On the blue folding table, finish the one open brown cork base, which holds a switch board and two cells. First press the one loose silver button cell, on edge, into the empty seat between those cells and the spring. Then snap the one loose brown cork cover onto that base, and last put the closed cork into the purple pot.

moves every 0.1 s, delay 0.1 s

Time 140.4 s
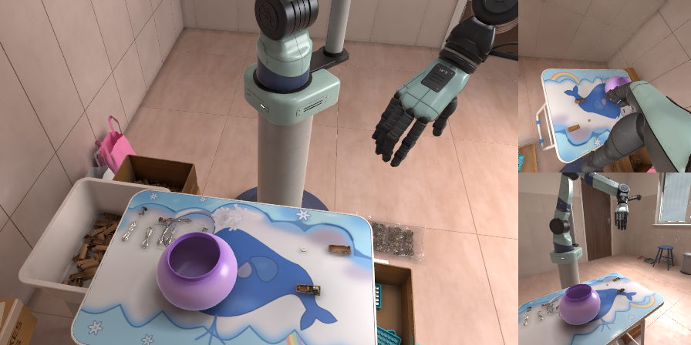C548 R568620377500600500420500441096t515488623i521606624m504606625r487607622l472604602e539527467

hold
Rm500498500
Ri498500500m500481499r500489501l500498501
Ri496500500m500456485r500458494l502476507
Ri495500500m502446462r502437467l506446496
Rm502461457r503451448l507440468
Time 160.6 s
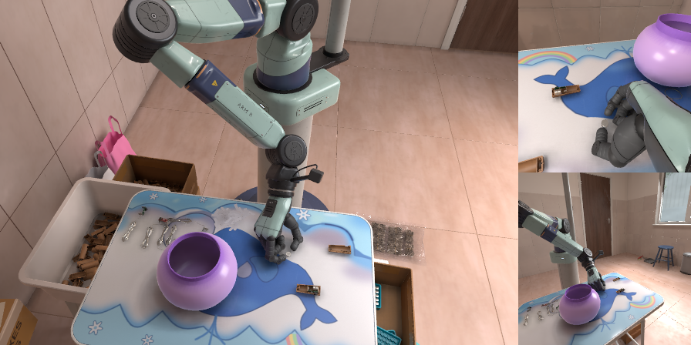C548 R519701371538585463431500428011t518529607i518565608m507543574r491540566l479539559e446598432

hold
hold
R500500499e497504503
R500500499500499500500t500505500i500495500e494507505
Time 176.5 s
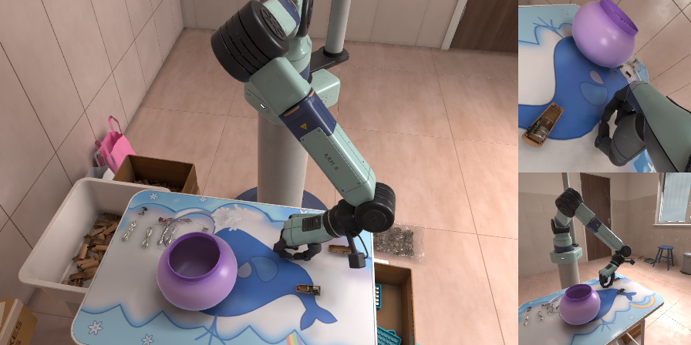C548 R520699369483598502402482510000t518537606i519553608m507545566r490542558l478541553e498587404

R509485482499503500500e505499499
R511487475497507499500e507505497
R513491472495511498500e509509495
R513496471493514498500e512513494
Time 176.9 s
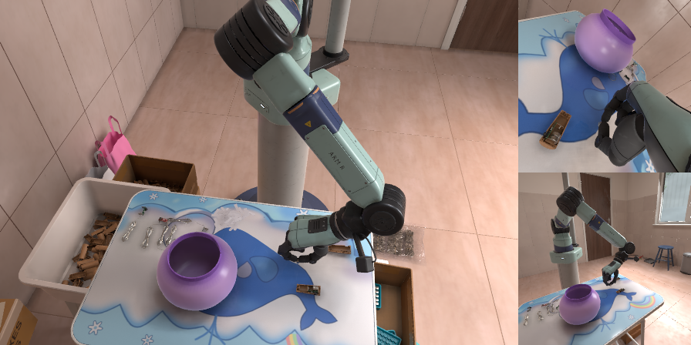C548 R523694363483599501403483515000t518537606i519553608m507544565r490542558l478541552e500588403

R513500473492515498500r500500499
R511504478493512499500t501505498
R508506483495508499500m500500499l500500499
R505507490
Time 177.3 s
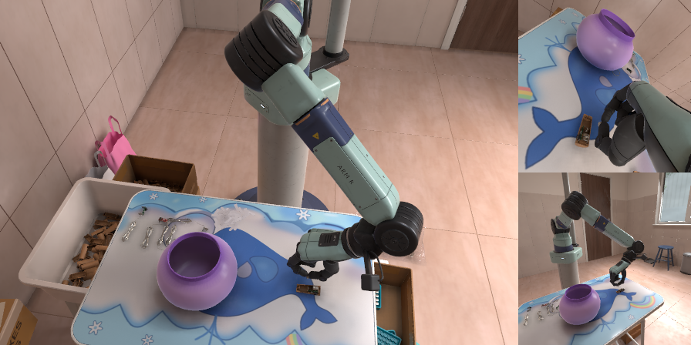C548 R527694354485599495406487532000t518537606i519553608m507544565r490542557l478541552e505593401

R502505494
hold
R500501499
hold
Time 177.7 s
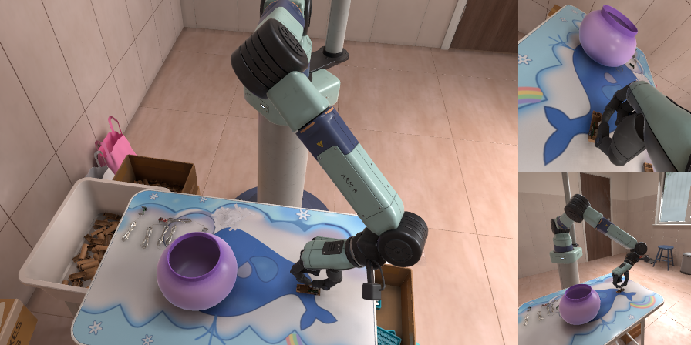C548 R528696351485599494407488534000t518537606i519553608m507544564r490542557l478541551e506594400

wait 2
R500501500500498501500
R500502500501497502500
R501503500501495502500
R501503500501496502500
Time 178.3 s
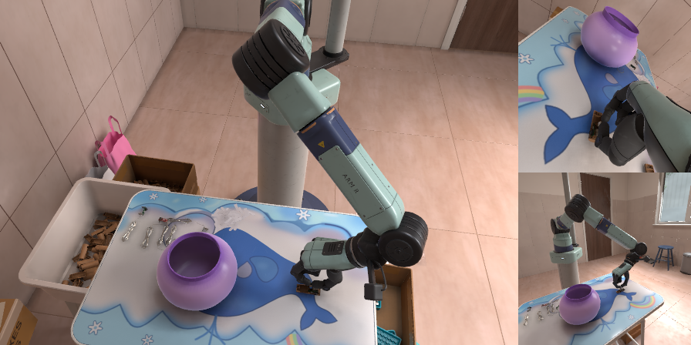C548 R528696351484599494406487531000t518537606i519553608m507544564r490542557l478541551e507595400

R500502500500496502500
R500501500
R500501500
R501501500
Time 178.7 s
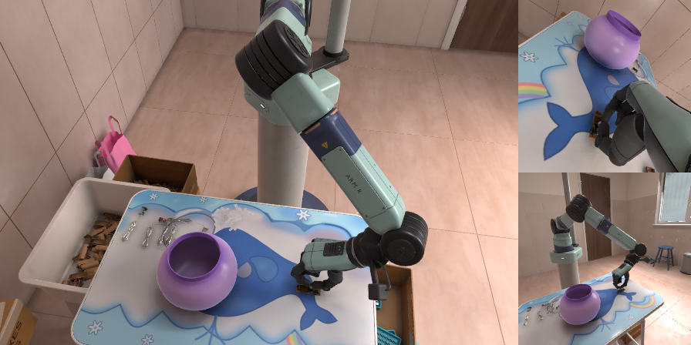C548 R528697351482598494405485528000t518537606i519553608m507544564r490542557l478541551e507594400

hold
hold
R500501500
R500502500
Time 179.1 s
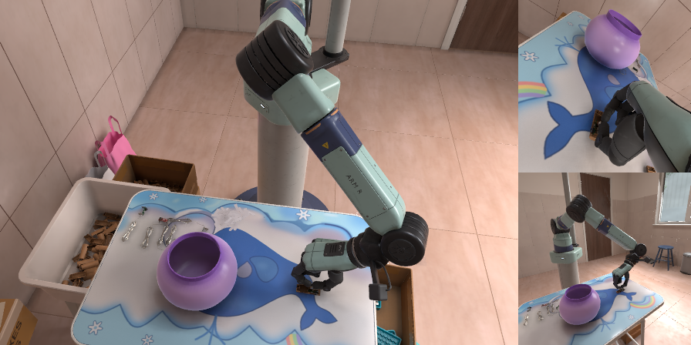C548 R529697351482598494405485528000t518537606i519553608m507544564r490542557l478541551e508595400

hold
R500502500
hold
hold
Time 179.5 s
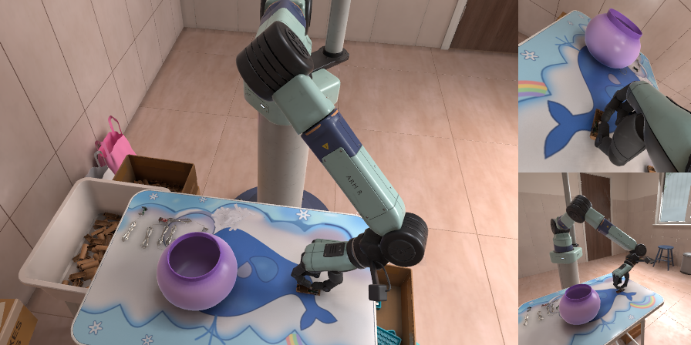C548 R529698351482598494405485528000t518537606i519553608m507544564r490542557l478541551e508595400

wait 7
R500501500i500495497r500501499
R500502500500500498500
R500502500500500497500i501495497m500501499
R500503500499500494500
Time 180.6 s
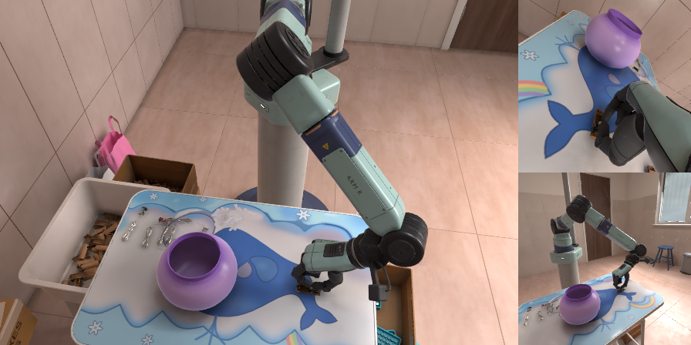C548 R529698351483598494405486528000t518537606i519553608m507544564r490543556l478541551e507595400

R500503500498500493500e485499502
R499504500498500492500
R499503500498500493500
hold
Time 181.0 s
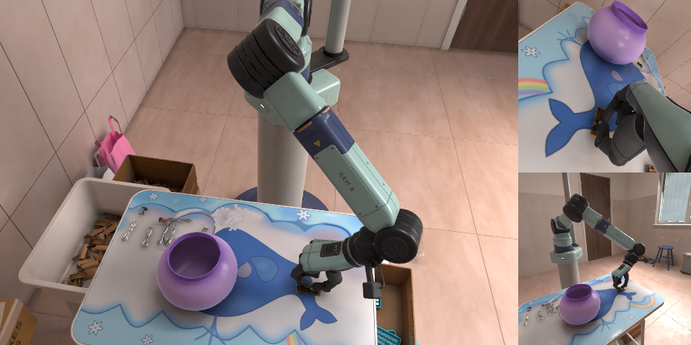C548 R529698351491599492404494528000t518537606i519553608m507545563r490543556l478541551e502594401

hold
hold
hold
hold
hold
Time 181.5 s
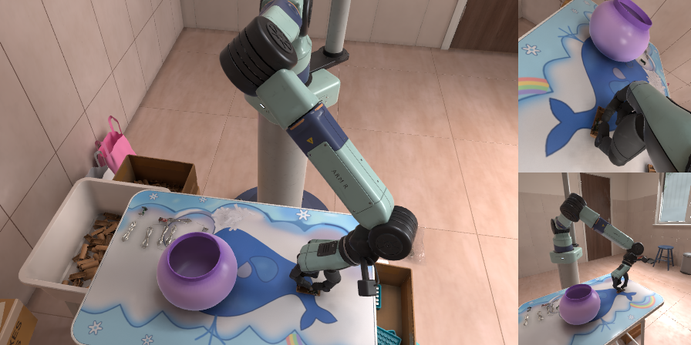C548 R529699351494599491404497528000t518537606i519553608m507545563r490543556l478541551e501594401

R500500500
hold
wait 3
Rt500502500i500498499
Rt500499500i500501500
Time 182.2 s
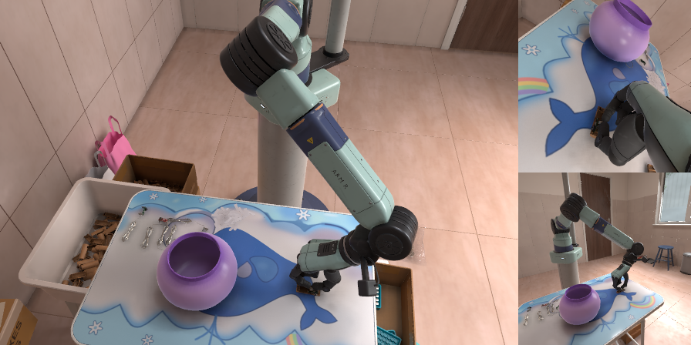C548 R529698351494599491404497528000t518537606i519553608m507545563r490543556l478541551e501594401

Rt500497500i500503500
Rt500496500i500504500
hold
hold
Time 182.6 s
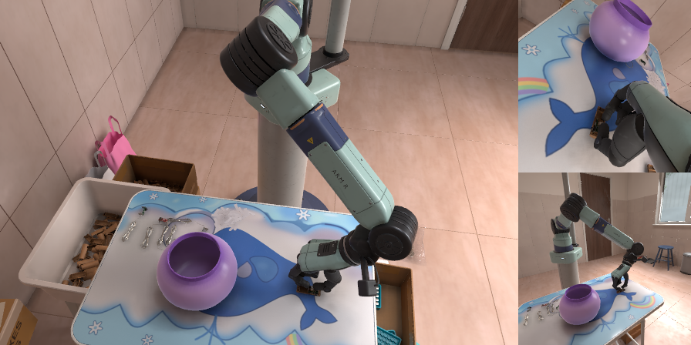C548 R529698351494599491404497528002t518535605i519557608m507545563r490543556l478541551e501594401

hold
hold
R501498500t500498501
R502496500500500499500
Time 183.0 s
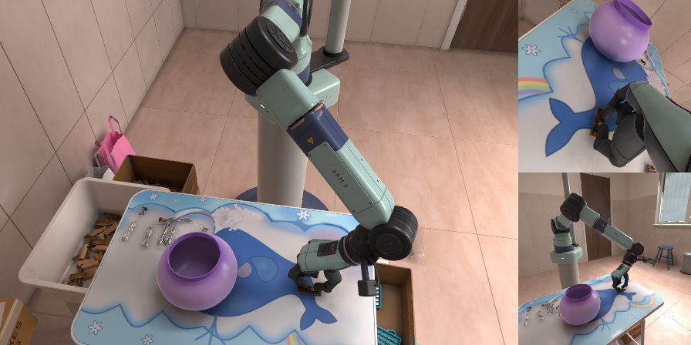C548 R529698351494599491404497528003t518534606i519557609m507545563r490543556l478541551e501593401

R504495498499500498500
R505496497t500502500i499502500m500499505r500498503l500499501
R506498497499500498500m500498507r500499503l501498505
R505499497500500498500m500498507r500498507l501499504
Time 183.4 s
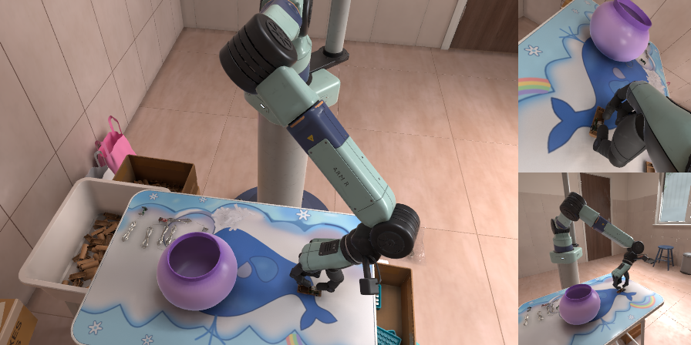C548 R531697350496599490404499528003t518534606i518559609m507544567r490542559l478540553e501593402

R503500498i500500499m500500506
Rr500500503l500500502
Rm500500502r500500502
Rm499500502r500500502l500500502
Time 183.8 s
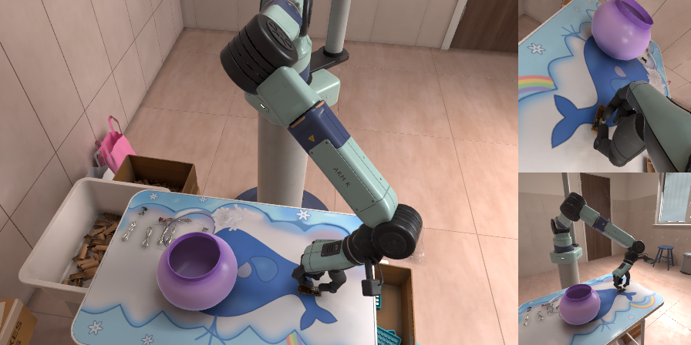C548 R531697350497599490404500528002t518535606i518559608m506543573r490541565l478540557e501593402

hold
Rm500500501l500500502
R501501500
R502502499
R502503499l501499501
R501503499
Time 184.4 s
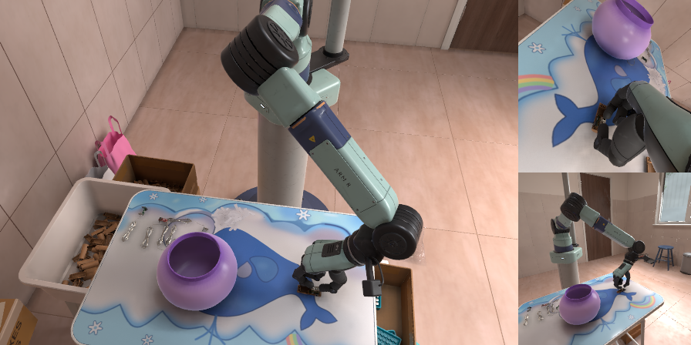C548 R532698350497599490404500528002t518535606i518559608m506543574r490541566l478539559e502593401

R501503500
R500503500
R500503500
R500503500
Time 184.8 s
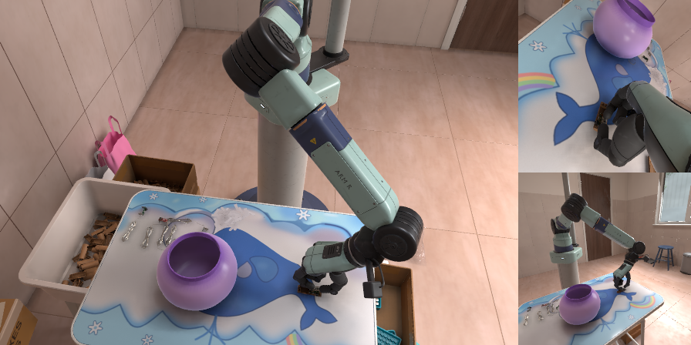C548 R532698350497599490404500528001t518535606i518559608m506543574r490541566l479539560e502594401

R500503500
R500504501i500500501
hold
hold
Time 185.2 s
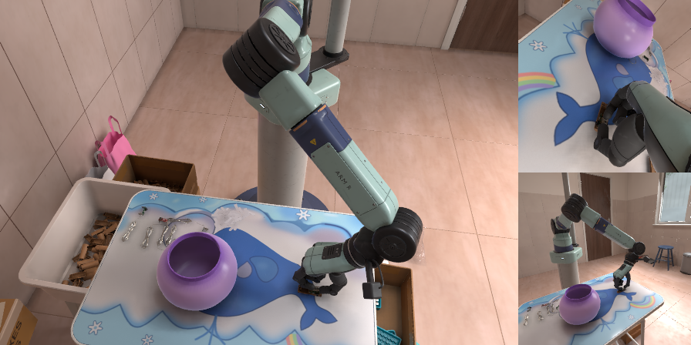C548 R532699350497599490404500528001t518534606i519558607m506543574r490541566l479539560e502594401

R500500500t499501500
Ri499501502
hold
Ri499501502
hold
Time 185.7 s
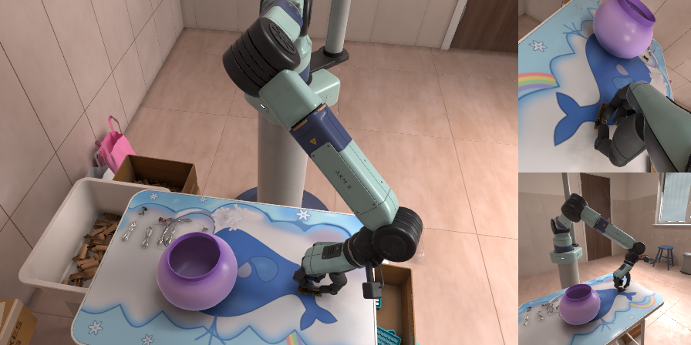C548 R532699350497599490404500528001t517535607i518558607m506543574r490541566l479539560e502594401

hold
R500499501
R501496501500499500500t501501500
R502491504499495500500
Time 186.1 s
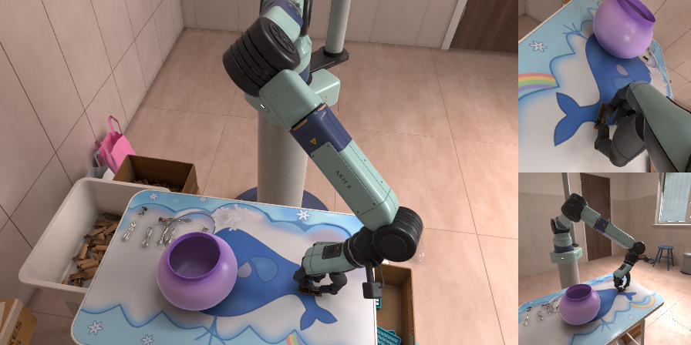C548 R532698350497599490404500528001t517535606i518559608m506543574r490541566l479539560e502593401

R503487507498489500500t500494500i499506500
R505484512496479500500t499491501i499508499
R507485516494470501500t499492500e488467514
R509486521493463500500e486464517
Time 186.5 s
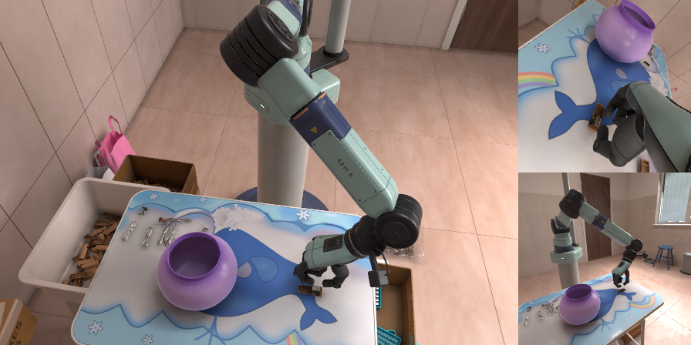C548 R533694352499599487401501512011t517529607i517566609m506543574r490541566l479539560e500585404

R509488522492460499500i500501499e483465519
R510491523492459498500e482467520
R509495522491459497500e481472519
R510501523490459495500e478480518
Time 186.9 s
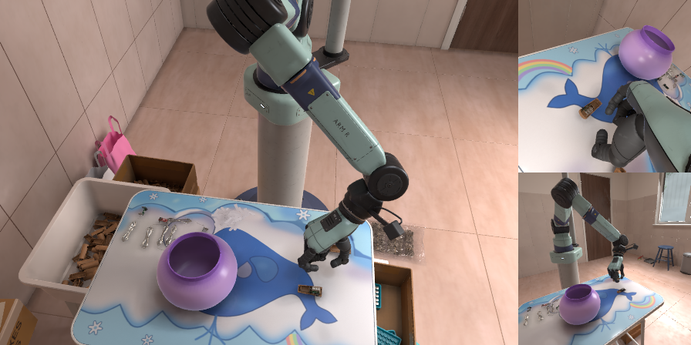C548 R537690359508597479406500465014t517527607i517567607m506543574r490541566l479539560e494574411

R510505523490460493500e470490516
R510509523491460491500e449510515
R510509523492460490500e427532519
R510510522493460489500e411550527
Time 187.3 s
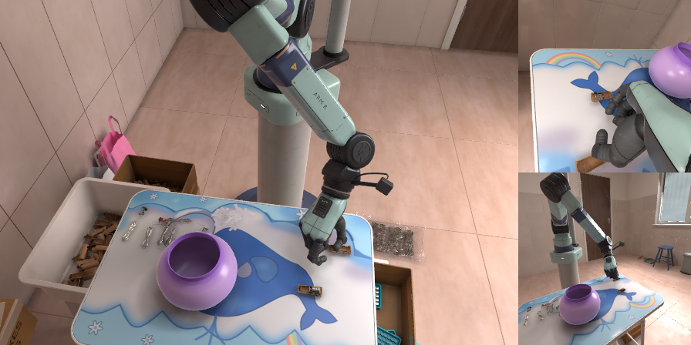C548 R541692367527593477434500425014t517527607i517567607m506543574r490541566l479539560e479575416

R510509521493461488500e408560537
R509509518495465489500e418563541
R507509515496471490500e430567544
R505508508497480493500e450557536
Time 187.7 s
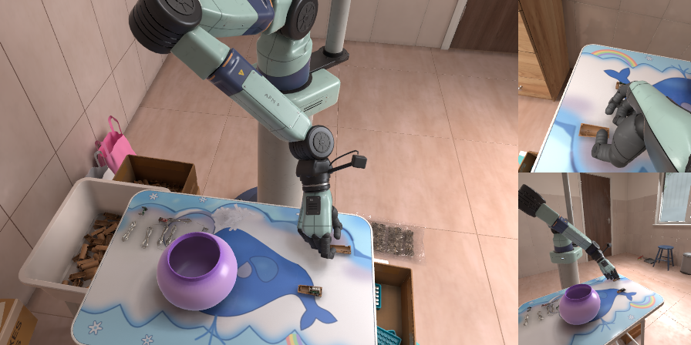C548 R545695375546588488474501403014t517527607i517567607m506543574r490541566l479539560e451594428

R502507503498488495500e469542525
R500505500e486522512
Re494510505
hold
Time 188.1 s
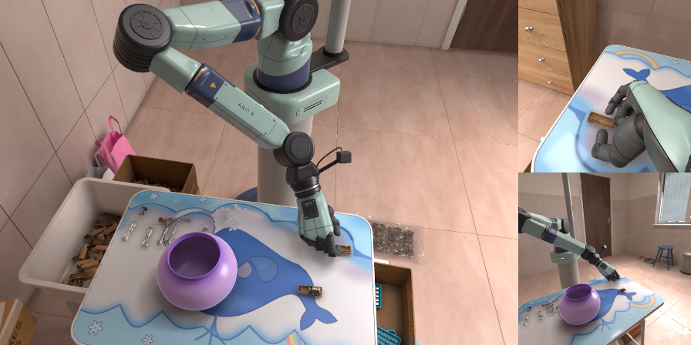C548 R547697377552585494488500401014t517527607i517567607m506543574r490541566l479539560e443605434

hold
hold
R500501499
R500503497e498507501
R499504496e497512502
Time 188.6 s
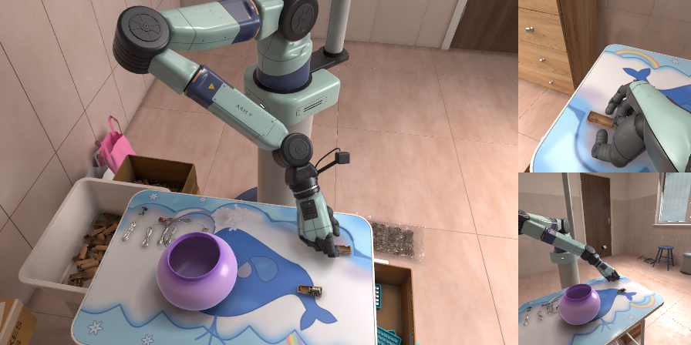C548 R546697377553585493488500401014t517527607i517567607m506543574r490541566l479539560e443606434

R499505495e496515503
R499505495e496515504
R499506496e496515504
R499506497e496516504
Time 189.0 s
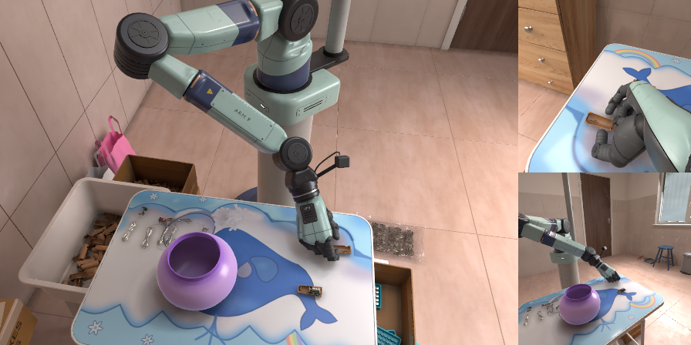C548 R546699375553585494488500401014t517527607i517567607m506543574r490541566l479539560e442611436

R499507498e496517505
R500507499e496518505
R500506500e496517505
R501504500e496516506
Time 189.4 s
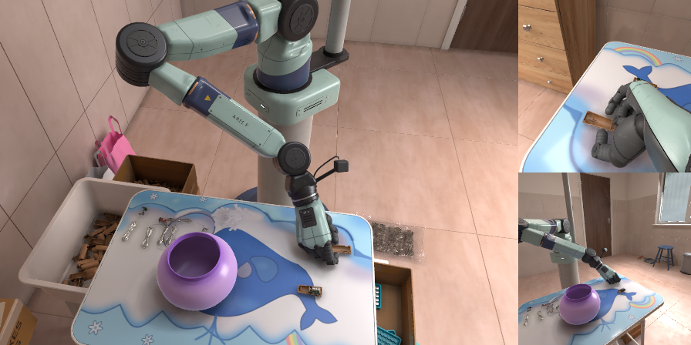C548 R546701375553585494488500401014t517527607i517567607m506543574r490541566l479539560e440617437

R500503500e496515506
R500503500e497513505
Re498508503
R500500500e501498499
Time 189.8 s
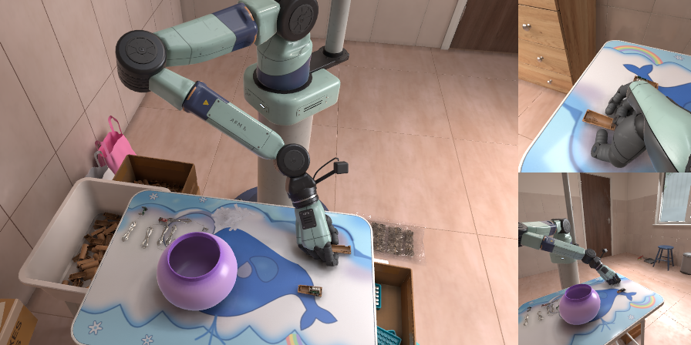C548 R546702375553585494488500401014t517527606i517567607m506543574r490541566l479539560e439620439

Re501496498
hold
hold
hold
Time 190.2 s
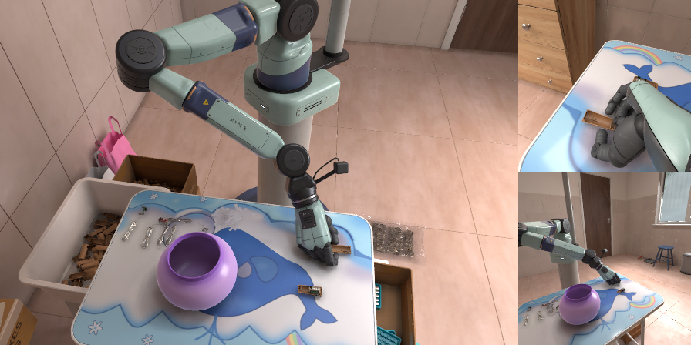C548 R546702375553585494488500401014t517527606i517567607m506543574r490541566l479539560e439619438

hold
Re499505502
Rt500505500i500495500
hold
hold
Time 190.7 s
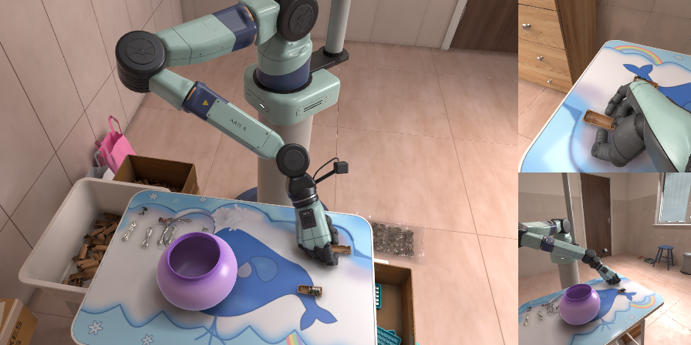C548 R546702375553585494488500401009t518530606i518564608m506543574r490541566l479539560e439620439

Ri501495500
hold
Rt500498499i500499499l500500499
Rt500500499i500499499m500500497r500500498l500500498
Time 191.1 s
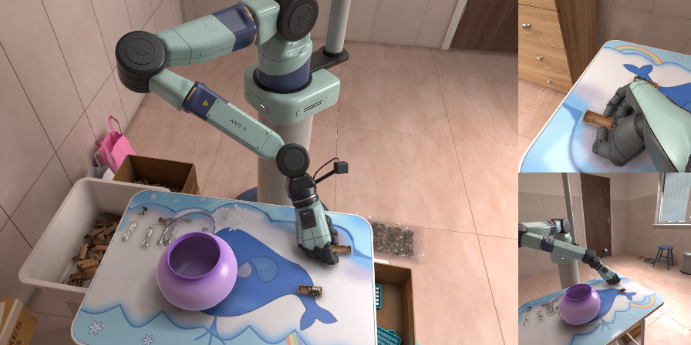C548 R546702375553585494488500401007t517530606i518561608m506543574r490541566l479539560e439620439

Ri500500499r500500497l501500497
R500499500t500503500i500498500m500500497r500500497
R500497500m500500497r500500497l500501498
R500495500r500501498
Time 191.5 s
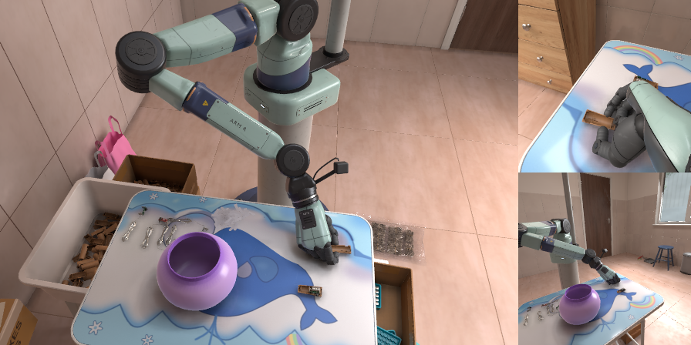C548 R546702375553585493488500401007t517531606i518561608m507543570r490540562l479539556e439620439

R500492500500502502500i500497499l500501499
R500489499501506505500t501502499
R499488499503512511500l500500499
R499488499504518517500
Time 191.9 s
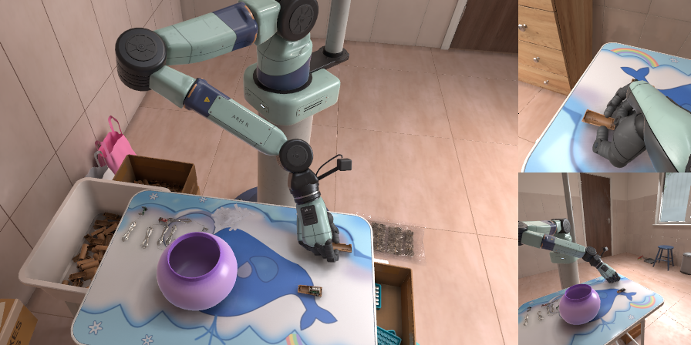C548 R546698374548587491482500402006t518531606i518561608m507543569r490541561l479540555e441617436

R499489499507524521500
R498489499509527524500
R498489499512529525500
R498490499514529525500e561487452
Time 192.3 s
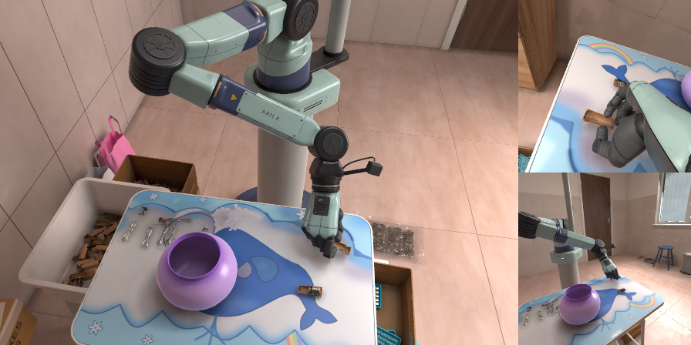C548 R544695374521597490453501412006t518531606i518561608m507543569r490541561l478540555e456609420

R499490499516529523500t499502499m500501499r500500499e559493459
R499490499518528522500i501496499m500501498e557495465
R499492499520528521500l500501499e560484470
R499495498522528519500i501496498r499500499e565473474
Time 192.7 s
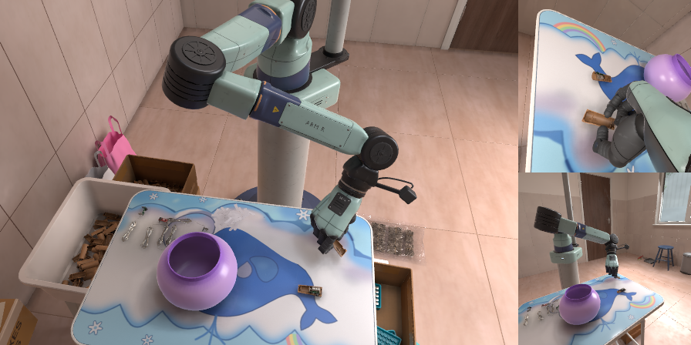C548 R542692374494600507426501432006t518532606i518561608m507544567r490541560l478540554e476606407

R499498498524528517500m500500499e566470479
R499500497526528515500e565475484
R498501497527527513500e561485487
R498502497528527511500e557495490
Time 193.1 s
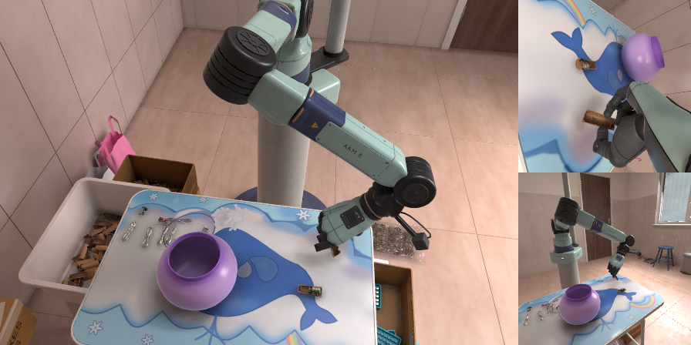C548 R541692375483590540408501461006t517532607i518560608m507544566r490541559l478541554e498597401

R498502497528527508500e552505491
R499503497528526506500i500498499e547514492
R499503496524523503500t501501499m500500501e538518494
R499503497520519502500r500500501e536516496
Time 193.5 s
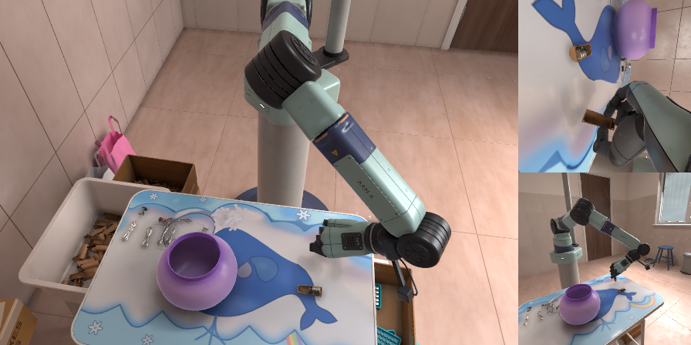C548 R541692375494570571400500491006t518532607i518561608m507544566r490541559l478541554e515600399

R498502499518516501500t500502499l501499501e544508500
R498502499515513500500e553502503
R498501499512510499500e560500507
R500500498507507499500e549501507
